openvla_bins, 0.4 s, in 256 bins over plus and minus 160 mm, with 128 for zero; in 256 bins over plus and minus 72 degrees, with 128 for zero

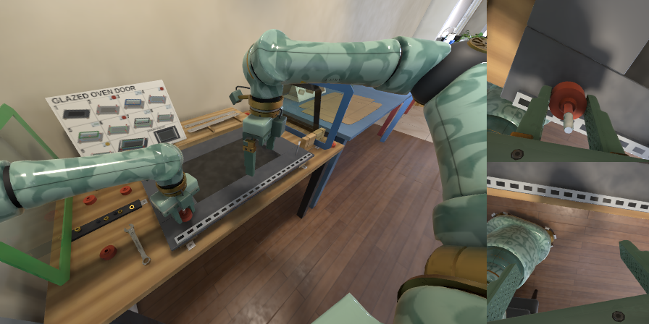R 46 -14 418, 1 76 64, 50 -56 66, 110. L -177 157 492, 0 76 64, 61 -51 61, 37. Base. Head -26 40. Camera 529, 0 -76 -65

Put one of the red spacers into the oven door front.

128 128 128 128 128 128 255 128 144 141 128 128 128 115 128 128 128 128 128
